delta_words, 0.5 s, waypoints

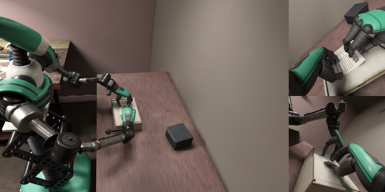R -59 846 889, -3 61 79, -2 -79 61, 16, tips 14 29 124, 23 61 126, 6 60 125, -10 41 65, -22 39 59. L -75 856 964, 4 100 -2, -99 4 -15, 36, tips 14 -19 125, 21 -70 126, 4 -69 125, -12 -70 121, -28 -72 110. Base. Camera 1805, 4 63 78, 100 -6 0

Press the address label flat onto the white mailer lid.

R right 7 down 2 near 28 tipnear 1 ccw 2 open 1t504499501i500502500m500502500r500500500l500500501 L right 1 down 17 away 1 tipaway 0 close 19t506487499i500501499m500499500r500500500l500500500 B500500500
